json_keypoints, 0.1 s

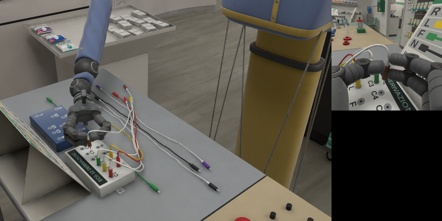R 826 -175 120, 54 83 -13, 84 -54 -1, 4, tips 0 -14 158, 15 12 160, -15 13 160. Base. Camera 1382 607 836, -64 -55 -54, -67 75 3
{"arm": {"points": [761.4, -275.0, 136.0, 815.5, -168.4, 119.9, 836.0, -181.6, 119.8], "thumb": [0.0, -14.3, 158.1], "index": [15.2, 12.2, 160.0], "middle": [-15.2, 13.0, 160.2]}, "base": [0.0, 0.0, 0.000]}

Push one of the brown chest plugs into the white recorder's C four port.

{"arm": {"points": [753.9, -269.7, 108.4, 815.3, -166.2, 104.2, 831.6, -177.8, 104.2], "thumb": [0.0, -12.0, 156.8], "index": [15.2, 10.2, 159.3], "middle": [-15.2, 11.0, 159.0]}, "base": [0.0, 0.1, 0.000]}
